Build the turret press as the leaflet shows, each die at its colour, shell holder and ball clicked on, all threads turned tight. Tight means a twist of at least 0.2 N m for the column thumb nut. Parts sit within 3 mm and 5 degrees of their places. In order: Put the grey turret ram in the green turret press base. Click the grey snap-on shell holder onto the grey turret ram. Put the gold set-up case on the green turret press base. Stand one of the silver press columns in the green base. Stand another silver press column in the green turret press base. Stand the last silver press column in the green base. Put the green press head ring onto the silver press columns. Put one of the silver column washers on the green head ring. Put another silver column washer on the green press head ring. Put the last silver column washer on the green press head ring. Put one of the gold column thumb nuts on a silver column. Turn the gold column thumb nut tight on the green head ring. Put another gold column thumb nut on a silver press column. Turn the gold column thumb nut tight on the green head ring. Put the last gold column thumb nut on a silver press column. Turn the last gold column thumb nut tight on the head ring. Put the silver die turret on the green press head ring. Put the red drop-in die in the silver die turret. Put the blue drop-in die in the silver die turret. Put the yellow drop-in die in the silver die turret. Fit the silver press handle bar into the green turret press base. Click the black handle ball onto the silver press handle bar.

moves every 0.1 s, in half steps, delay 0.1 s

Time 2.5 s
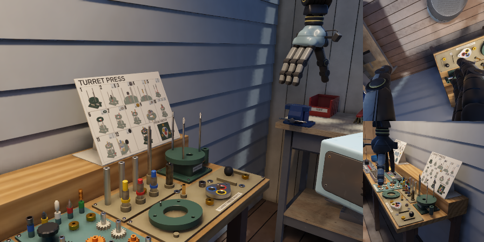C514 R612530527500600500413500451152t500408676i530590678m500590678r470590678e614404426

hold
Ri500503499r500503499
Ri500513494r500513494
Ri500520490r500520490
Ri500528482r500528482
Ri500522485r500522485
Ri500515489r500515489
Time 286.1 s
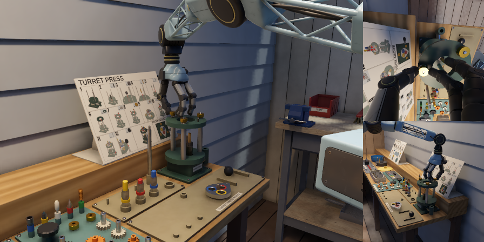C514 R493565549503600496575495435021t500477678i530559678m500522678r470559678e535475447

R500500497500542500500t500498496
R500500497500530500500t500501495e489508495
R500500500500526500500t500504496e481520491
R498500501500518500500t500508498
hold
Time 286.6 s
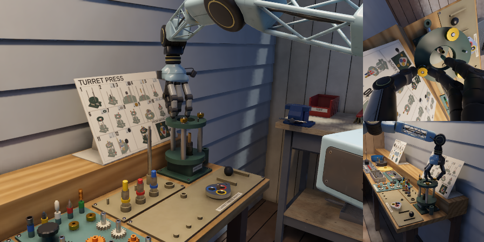C514 R494565548501600494542494410022t500474673i530559678m500519677r470559678e532477446

R500498500500500500500
Rt500504504
Rt500495503m500508500
Rt500490502m500506499
Rt500490498
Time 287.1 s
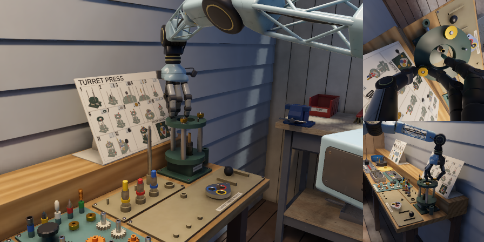C514 R493565549501600495540494408023t500474677i530559678m500521678r470559678e532478445

R500500500t500492497m500508500
Rt500496498m500506501
Rt500499500m500504501
hold
hold
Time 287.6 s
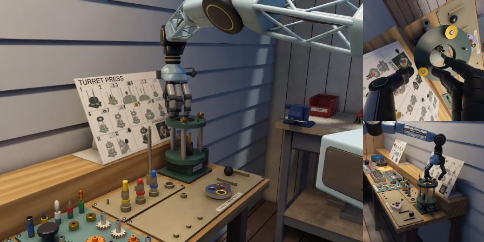C514 R493565549501600494540494408042t500465675i530559678m500531678r470559678e532478445

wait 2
R500500500500478500500
R500500500500454500500e498502497
R500498500500432500500
R499500498500420500500
R500498500500416500500
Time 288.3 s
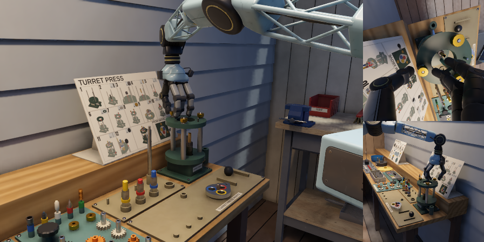C514 R493565549503600495565494424042t500465676i530559678m500531678r470559678e532478445

R501498502501416502500
R500500500500416503500
R500500497498416501500
R502500499500416500500e497486492
R500498500500418500500
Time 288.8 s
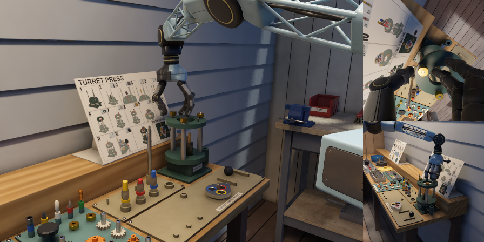C514 R493565549504600498600495493042t500465676i530559678m500531678r470559678e533474445

R500500500501418502500
R501500502501416502500
R503498500500416500500
R500498500500418500500
R502500499500418500500
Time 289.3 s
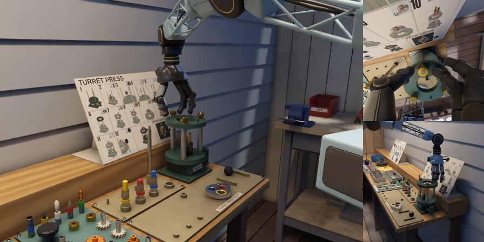C514 R493565549504600502575496566042t500465676i530559678m500531678r470559678e534469444

R503498500501416502500e507478500
R502498499500416500500
R500500500500418500500
R500500500498418501500
R503500500498416501500
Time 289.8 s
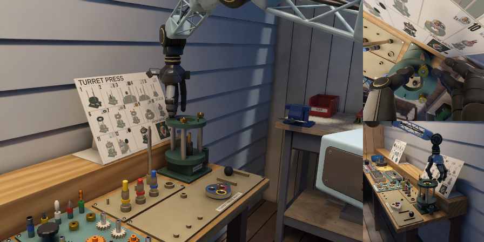C514 R493565549501600504507496600042t500465676i530559678m500531678r470559678e537464444

R502500499501414502500
R499500498501414502500
R500498500498414501500
R501500502498414501500
R501500502500414500500e519500516
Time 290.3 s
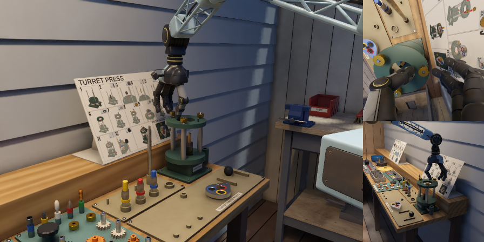C514 R493565548497600504440495580042t500465676i530559678m500531678r470559678e543460448

R500498500500414500500
R500500500498414501500
R501502502498414501500
R503502500500414503500
R499498498501420502500
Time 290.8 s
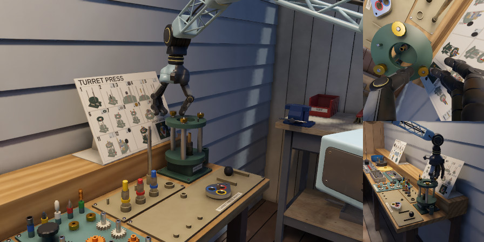C514 R493565549495600499400495503042t500465676i530559678m500531678r470559678e549461452

R500498500500430500500
R500500500500452500500
R501502502500478500500
hold
hold
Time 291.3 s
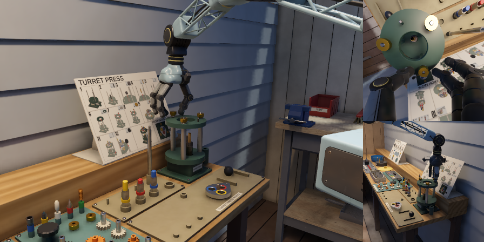C514 R493565549495600497413495452042t500465676i530559678m500531678r470559678e553462455

hold
Rt500512500m500493501
Rm500492500
Rm500491499
Rm500490498
